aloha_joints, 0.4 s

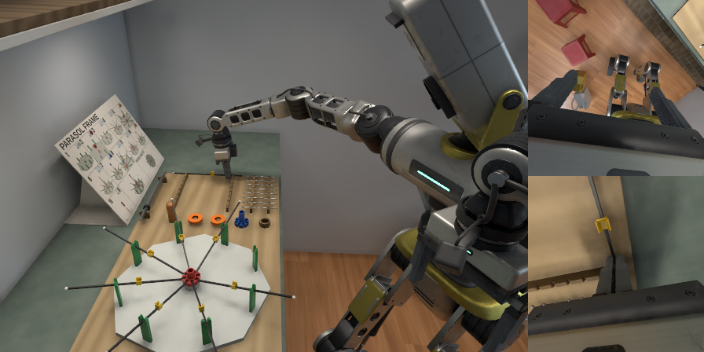R joints 46 85 -70 51 101 -78 -9, 268 -680 31, -13 6 -99, -45 -89 0, 2. L joints 119 58 -82 129 123 -104 77, 282 199 322, 0 0 -100, 0 -100 0, 110. Torso joints 367. Base. Camera 650 372 701, -38 -77 -52, -90 43 3
[2.080, 1.009, -1.433, 2.250, 2.155, -1.821, 1.338, 1.00, 0.802, 1.479, -1.213, 0.896, 1.760, -1.355, -0.162, 0.02, 0.367, 0.000, 0.000, 0.000]

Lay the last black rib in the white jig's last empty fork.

[2.080, 1.010, -1.433, 2.251, 2.155, -1.821, 1.337, 1.00, 0.832, 1.518, -1.188, 0.942, 1.735, -1.404, -0.142, 0.00, 0.367, 0.000, 0.000, 0.000]
